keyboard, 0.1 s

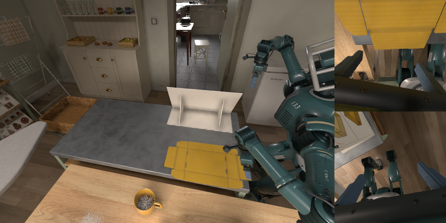R 515 508 892, 0 100 0, 45 0 89, 110. L 364 690 427, 35 94 -5, 42 -10 90, 110. Base. Camera 1595, -2 63 77, 100 4 0

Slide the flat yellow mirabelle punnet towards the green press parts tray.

L> d6 f13 s4 e3
